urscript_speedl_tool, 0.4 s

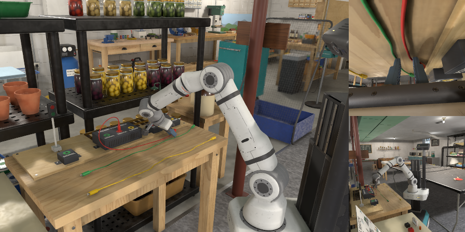R 3 574 1279, 49 74 46, -69 1 72, 22. Base. Camera 592, 1 35 94, 100 -3 0

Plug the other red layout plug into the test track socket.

speedl(in_tool([-0.007, -0.003, 0.006, 0.00, -0.06, 0.00]), a=5)
rq_move(203)
set_base([0.000, 0.000, 0.000])
